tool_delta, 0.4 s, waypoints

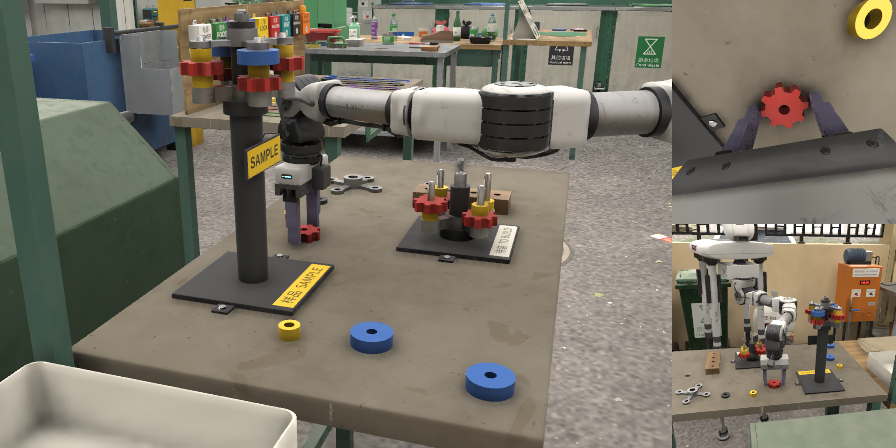R -56 399 1125, 1 100 0, 39 0 92, 63. Base. Camera 1265, 0 33 94, 100 0 0

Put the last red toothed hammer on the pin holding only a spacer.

R500500491500500500480 B500500500
